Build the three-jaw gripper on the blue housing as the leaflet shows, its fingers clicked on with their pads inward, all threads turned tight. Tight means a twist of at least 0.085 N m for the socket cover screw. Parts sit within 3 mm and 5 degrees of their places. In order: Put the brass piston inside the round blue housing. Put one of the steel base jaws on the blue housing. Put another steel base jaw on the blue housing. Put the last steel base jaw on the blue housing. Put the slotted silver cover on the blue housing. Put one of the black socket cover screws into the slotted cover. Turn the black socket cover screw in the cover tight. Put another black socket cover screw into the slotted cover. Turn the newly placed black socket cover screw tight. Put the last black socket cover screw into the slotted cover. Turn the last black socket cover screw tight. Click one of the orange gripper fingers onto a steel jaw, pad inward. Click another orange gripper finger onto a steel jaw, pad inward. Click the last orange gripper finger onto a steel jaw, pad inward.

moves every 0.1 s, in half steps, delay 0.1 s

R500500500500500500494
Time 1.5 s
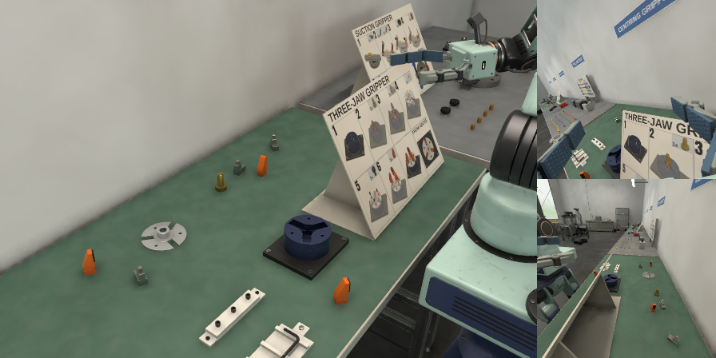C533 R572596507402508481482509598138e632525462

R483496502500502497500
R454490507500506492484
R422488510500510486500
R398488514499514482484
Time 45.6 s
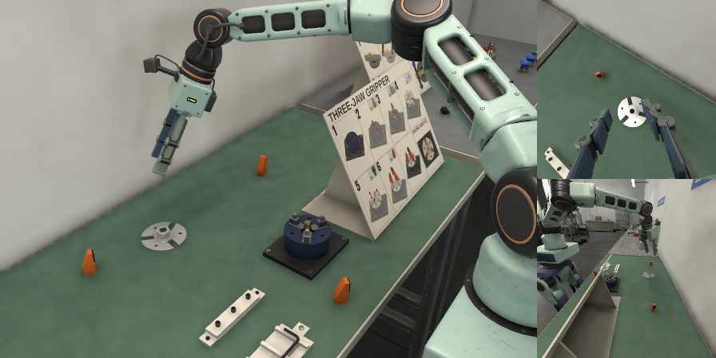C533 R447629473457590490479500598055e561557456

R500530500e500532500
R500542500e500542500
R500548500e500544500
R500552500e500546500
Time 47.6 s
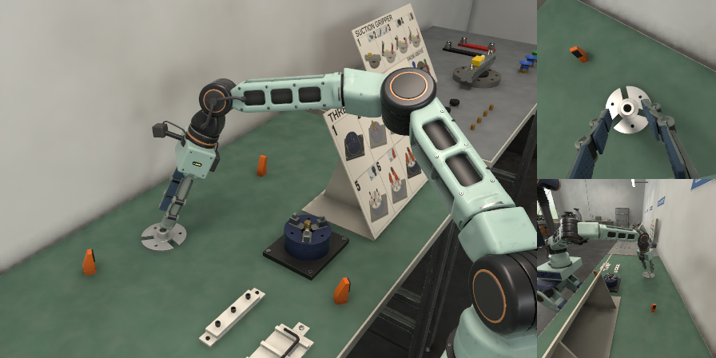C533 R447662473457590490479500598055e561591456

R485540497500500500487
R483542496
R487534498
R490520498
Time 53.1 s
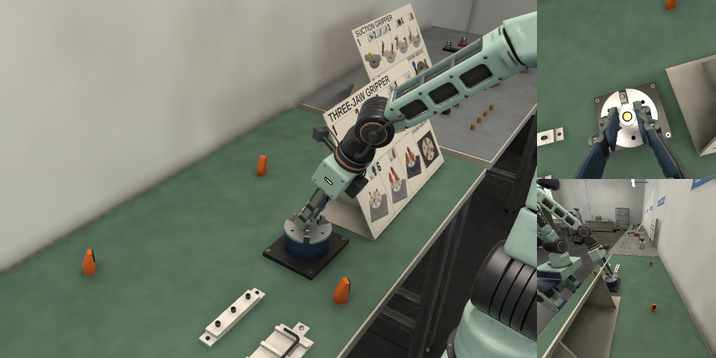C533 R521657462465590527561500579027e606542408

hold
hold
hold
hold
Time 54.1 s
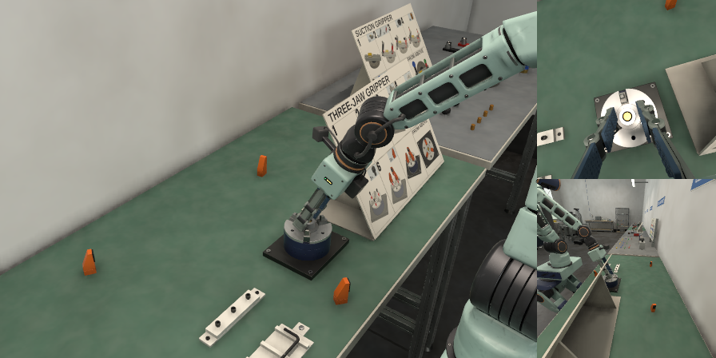C533 R521657462465590527561500579036e607542408

hold
R500486500
R499470498500496500500
R490464485496484495500
R476470466492468488496
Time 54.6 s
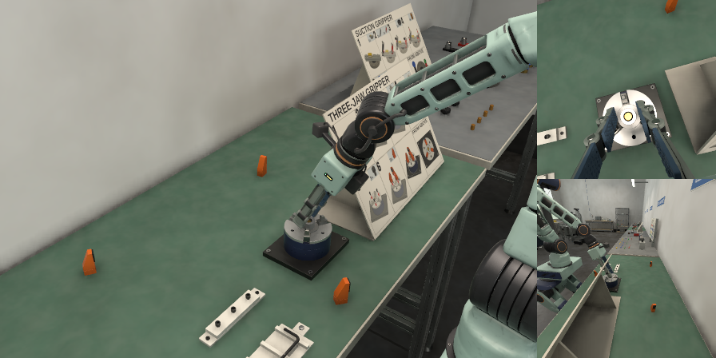C533 R521653461465590526559500581036e612544409

R455486441492454481500
R441504422490444477494e460526574
R436518416491440474500e430524576
R436526416493438474500
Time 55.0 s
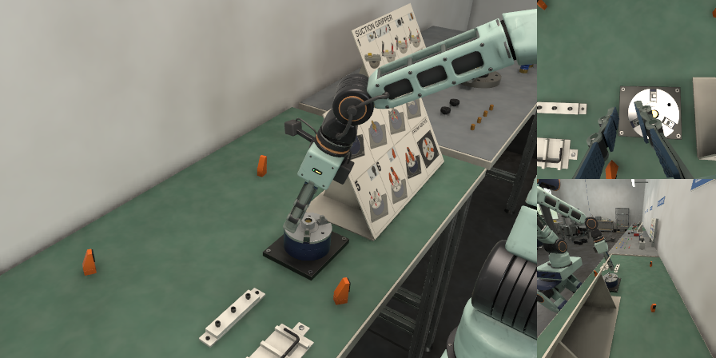C533 R510651447473596508525499597030e605550424

R437532417499438474500
R441536419502438475496
R449538428502444477500
R456540443504454480500
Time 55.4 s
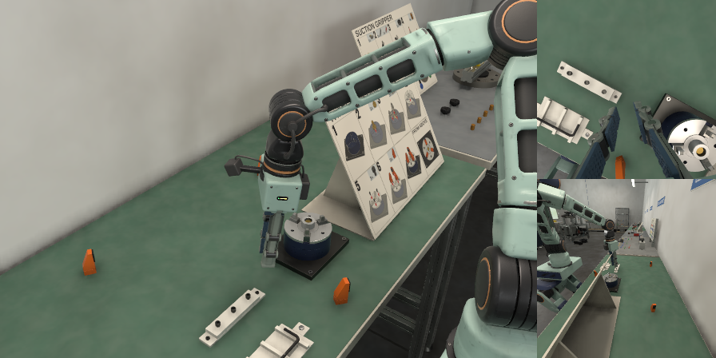C533 R497659430493600499478500598026e580557436

R470534462505472490500
R483528477
R495514491498498501500
hold
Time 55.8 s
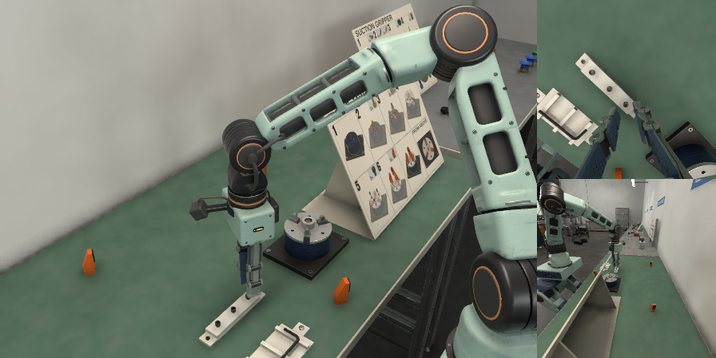C533 R491666422500600500462500592026e570560437

hold
hold
R498516501500502500493
R494530502
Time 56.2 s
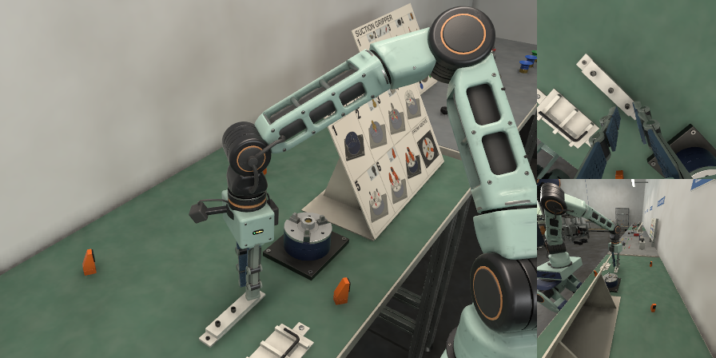C533 R491666422500600500462500592026e570561438

R496524501
R498510501501500502500
hold
R500500500
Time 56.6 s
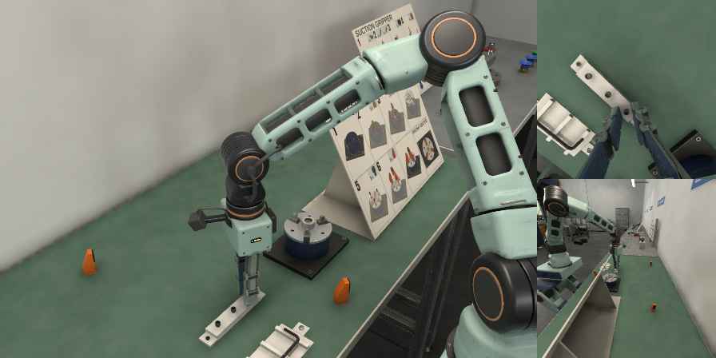C533 R491670423500600500462500593019e568562439

hold
R502500499500500500481
hold
R500500500
hold
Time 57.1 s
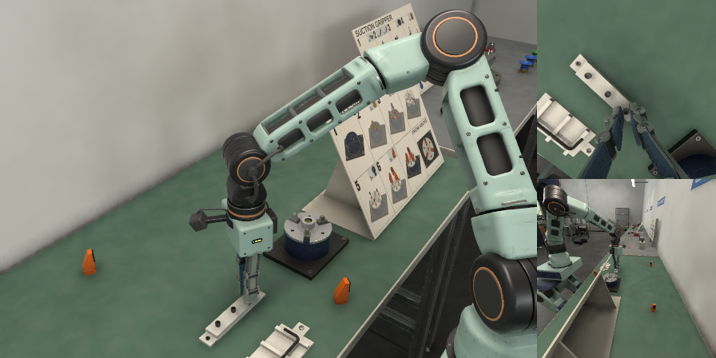C533 R491670423500600500462500593008e568562438

hold
hold
hold
hold
R500478500
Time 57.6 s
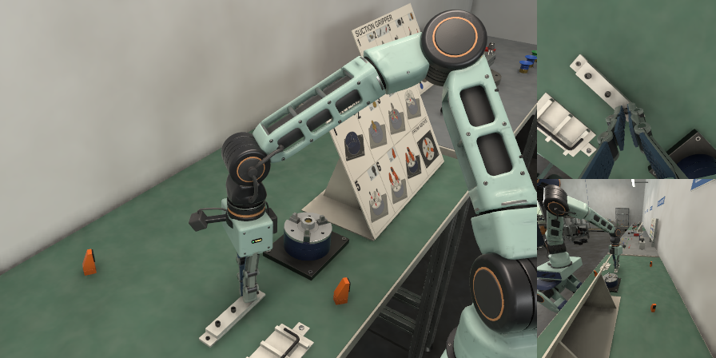C533 R491670423500600500462500593008e568562438

R503454503500494500500
R514450520500466500500
R523458539500434500500
R531466555500412500500
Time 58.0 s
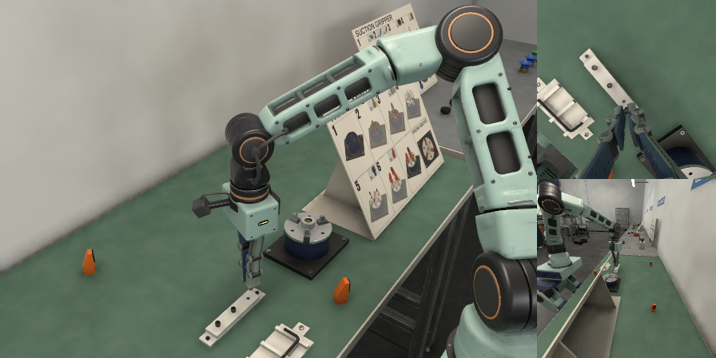C533 R493660427499600500440499580008e576561440

R539472564502402499500
R543476569502400499500
R543478569502400499500
R541482570502400499500
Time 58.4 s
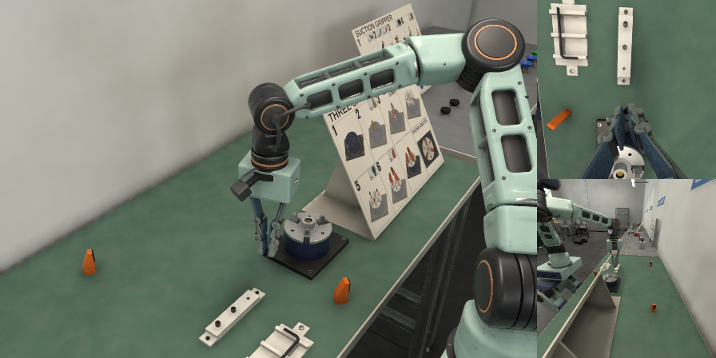C533 R503654441499600500401499516008e590570448

R540484568502402499500
R539488564502410499500
R535494557502424499500
R527510540503452497500
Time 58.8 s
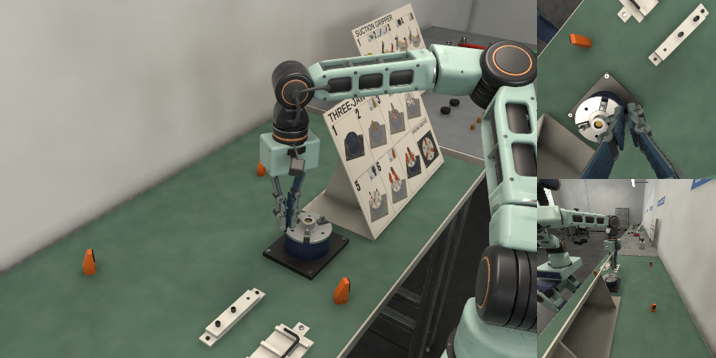C533 R510652454499600500410499457008e598579453

R515520524e509522511
R505520509
R500512503500500500500
hold
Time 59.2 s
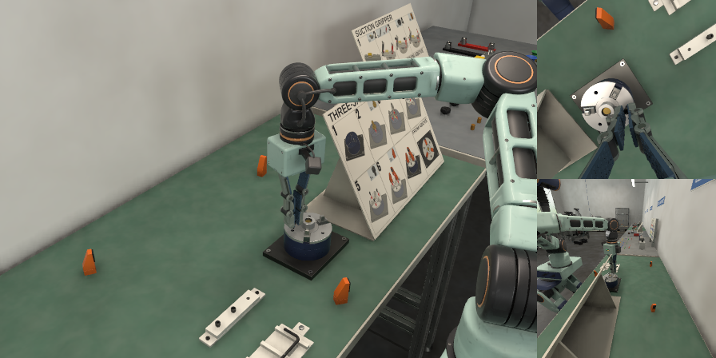C533 R513655459500600500417500444008e601584456

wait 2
R500502500
R500504500
R500504500
R500504500
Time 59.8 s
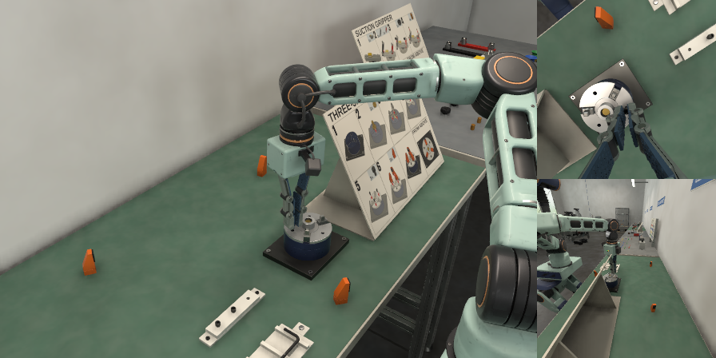C533 R513656458500600500417500444008e601584456

R500506500
R500508500
R500508500
R502510499
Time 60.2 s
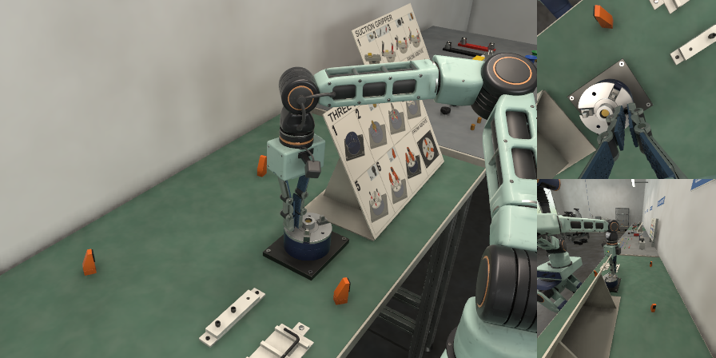C533 R513657458500600500417500444008e601585456

R502508499
hold
R500500500
hold
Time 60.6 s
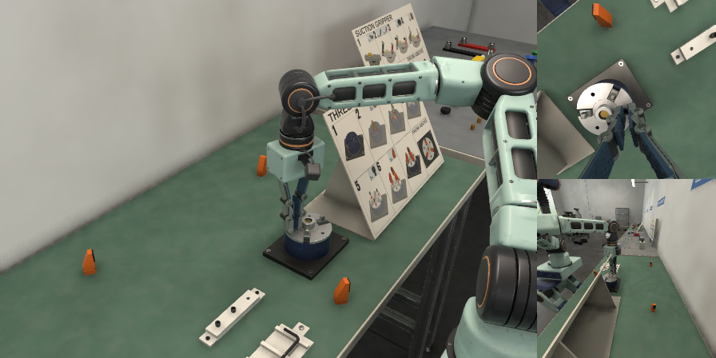C533 R513658458499600500417500444008e601585456

hold
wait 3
R503502500499548498500
R503504500499596498500
R503506500499612498500
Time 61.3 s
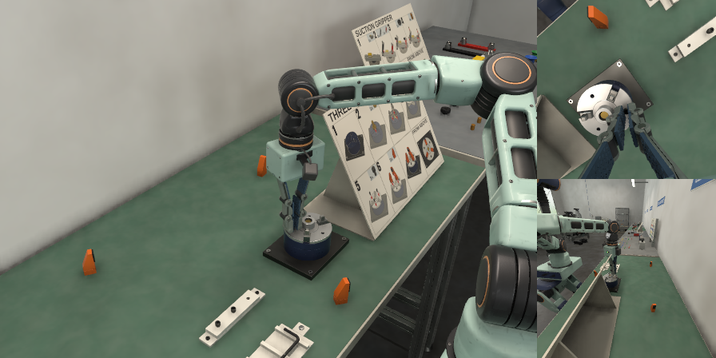C533 R513658458500600500406500466008e600581454

R503506500499616498500e495458475
R502506499499616498500
R502506499500614497500
R502506499500616497500
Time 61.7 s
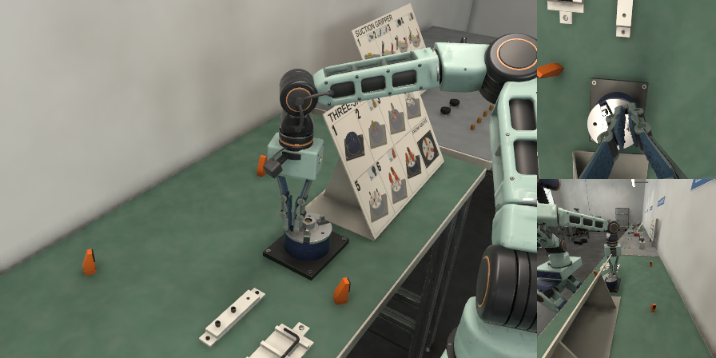C533 R513658458500600500409500541008e599574450

R503506500499616498500e485458468
R503506500500616500500
R503506500500618497500
R502506499500614497500
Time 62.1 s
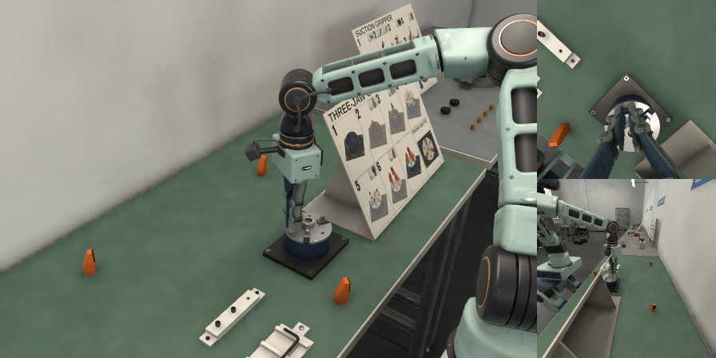C533 R513658458499600500473500596008e596563442

R503506500500614497500
R501506502499616498500
R501506502500616497500e473470465
R501506502500616497500
